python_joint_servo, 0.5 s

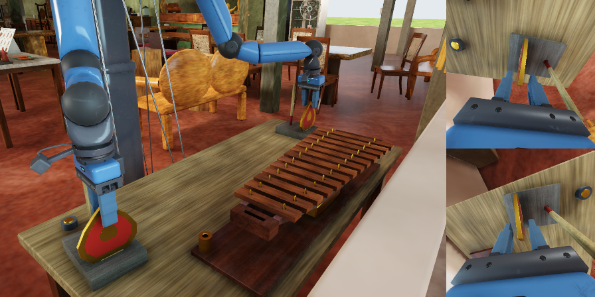R joints 28 8 87 0 -96 -110, 440 -407 132, 0 0 -100, -99 14 0, 34. L joints 45 18 76 -6 -88 43, 412 576 144, 0 15 -99, -100 4 0, 34. Torso joints 811. Base. Camera 953 -673 503, -58 71 -40, 78 63 1
right.servo_j([0.487, 0.145, 1.523, -0.002, -1.671, -1.920])
right.gripper.move(0.034)
left.servo_j([0.779, 0.312, 1.324, -0.102, -1.530, 0.754])
left.gripper.move(0.034)
torso.move(0.811)
base.move(0.000, 0.000, 0.000)

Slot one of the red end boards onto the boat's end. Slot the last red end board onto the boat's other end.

right.servo_j([0.487, 0.142, 1.468, -0.002, -1.605, -1.919])
right.gripper.move(0.000)
left.servo_j([0.778, 0.321, 1.212, -0.103, -1.424, 0.766])
